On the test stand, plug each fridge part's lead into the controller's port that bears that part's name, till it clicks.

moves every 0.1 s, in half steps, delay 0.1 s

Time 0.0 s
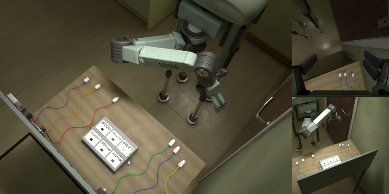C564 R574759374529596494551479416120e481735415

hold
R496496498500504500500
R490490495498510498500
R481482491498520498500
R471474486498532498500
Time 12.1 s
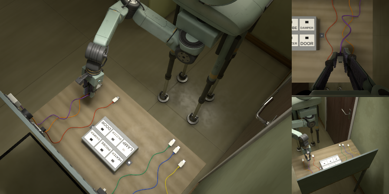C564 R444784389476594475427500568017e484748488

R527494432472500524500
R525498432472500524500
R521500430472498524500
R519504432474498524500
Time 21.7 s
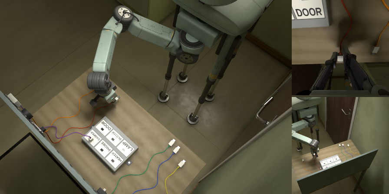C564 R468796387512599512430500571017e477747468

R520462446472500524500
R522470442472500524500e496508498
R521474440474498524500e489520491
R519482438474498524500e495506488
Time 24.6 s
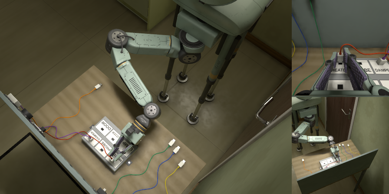C564 R475792321437534431426500567017e472759442

R500522502502500498500
R500526500504500496500e498506500
R500532500506500496500e500500498
R500536500508500493500e500506496
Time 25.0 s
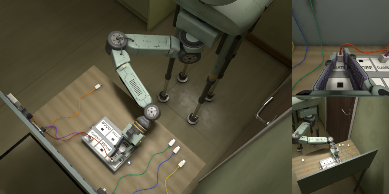C564 R476795321437534430426500567017e472761442

R500536500e498508498
hold
hold
hold
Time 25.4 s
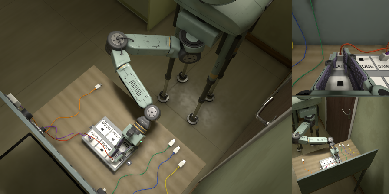C564 R476796321437534431426500567017e471761441

R498514498504500498500
R498502498500500500500
R498500498
hold
hold
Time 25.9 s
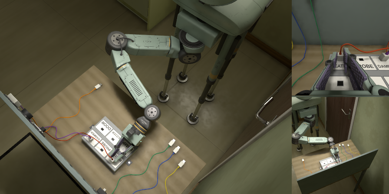C564 R476796321437534431426500567017e472761442

R498500498500500500510
hold
hold
hold
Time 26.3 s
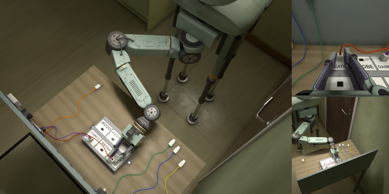C564 R475796321437534431426499567025e472761442

hold
hold
R504498504500500498509
R509494509504500496500
R517488515509500491500
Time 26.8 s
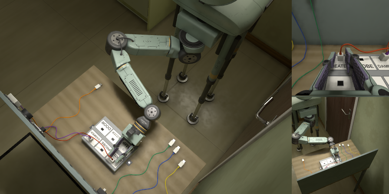C564 R476796321437535431426500567030e471761442

R530482522517500485500
R540480525525500480500e512452505
R546478524526500478500e516450497
R550480520526500476500e511470487
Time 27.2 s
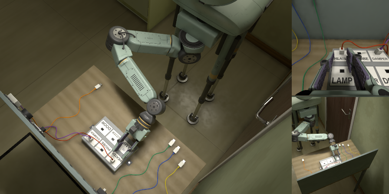C564 R483792326442552437426500567036e473754443

R551484516528500476500e504498472
R553488512528500476500e503506462
R553490508528500476500e507496459
R555490506528500476500
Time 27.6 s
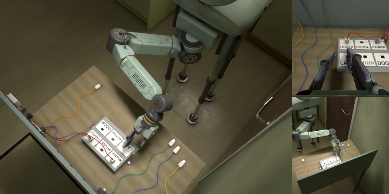C564 R494789329454573450426499567036e475751438

R554494504526500476500
R554494502526500474500
R552496500526500476500
R554498498526498476500
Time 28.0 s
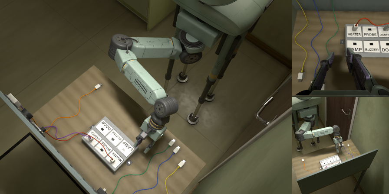C564 R506787330469589466426500567036e478749428

R554500498528498476500
R554502496528500476500e524496446
R556504494526500476500e526492450
R554506494526500478500
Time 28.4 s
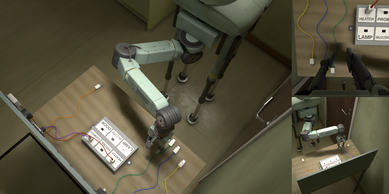C564 R518787329487598486425500566036e482748416

R552510494526500478500
R552514492526500476500
R551518490526500476500
R547522490526500476500
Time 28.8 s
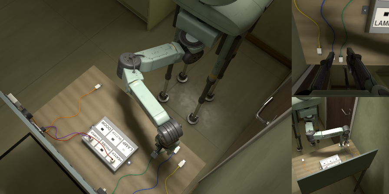C564 R530790328504600506425500566036e488750405

R539530491526500476500e523526456
R526528494523500480500e519518466
R512522497515500487500e511514481
R504514498509500491500e505506492
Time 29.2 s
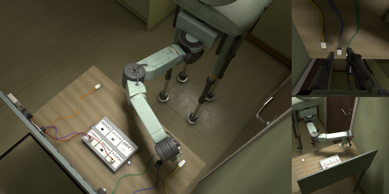C564 R537795326520595524425499566036e493755395

hold
hold
hold
R504518504500500500491
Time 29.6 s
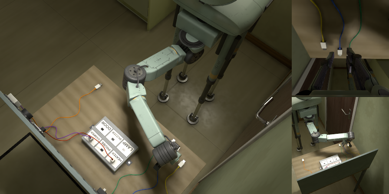C564 R537797326523594526425500566036e494756394

R508536505500498500500
R511542507498498500500
R511538509
R507528508
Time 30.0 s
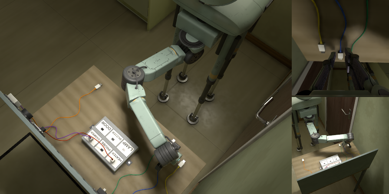C564 R539804327522594526424500565027e492759394

R502518504
R502508502
hold
hold
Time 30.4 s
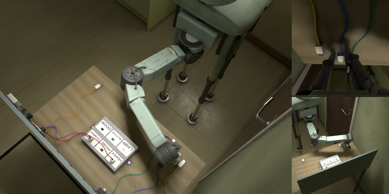C564 R540807328522594525424500565027e491760395

R500500500500498500473
hold
R500500500500500500500
hold
hold
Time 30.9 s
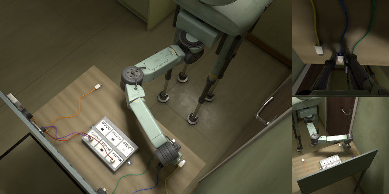C564 R540807328522594526424500565018e491761395

hold
hold
hold
R498488500498500502500
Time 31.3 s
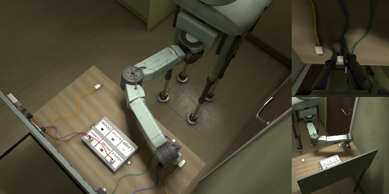C564 R540807328522594526424500565017e491761395

R496474502496500504500
R488456505489500511500
R477444508481500518500
R463440513475500520500
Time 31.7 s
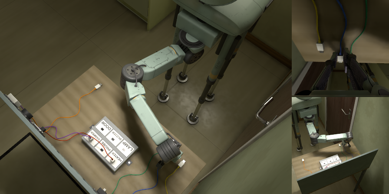C564 R539802329518596522424500565017e491756397

R453448516474500522500
R443458514474502524500
R437462517474502524500
R435470517474500524500
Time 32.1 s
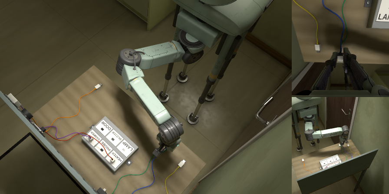C564 R529790332501600502424500565017e487746409

R433476515472500524500e475486570
R433482513474500524500e471514560
R429486514474500524500e468526559
R429490512474500524500
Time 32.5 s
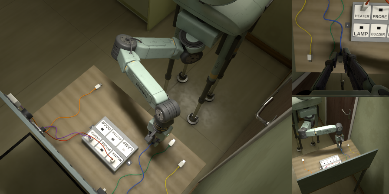C564 R514785335483597482425500566017e481743424

R429490512474502524500
R431494509474502524500
R426498508472500524500
R426502506472500524500
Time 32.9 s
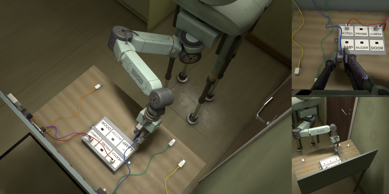C564 R499783338466587463425499566017e477746438

R428504504472500524500
R428508500474500524500
R427510496474502522500
R429514489472502524500
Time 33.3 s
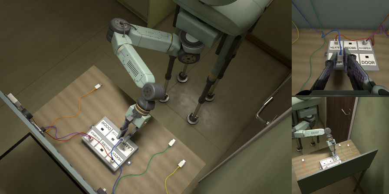C564 R483783338452570447425499566017e474751452

R433516485472500524500
R438518481474500524500e492538525
R448520478476500522500e493538511
R466518479479500518500e492538503
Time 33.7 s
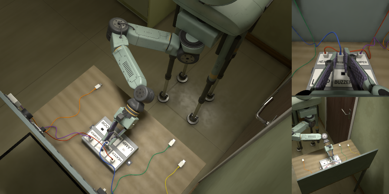C564 R468787335441548435426499567017e472759460

R481514483485500511500
hold
hold
R500500500
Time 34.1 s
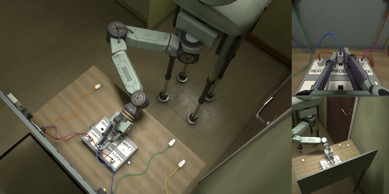C564 R463789332437535430426500567017e471766460

hold
R500502500
R498512500498502502500
R498524502
R498526500
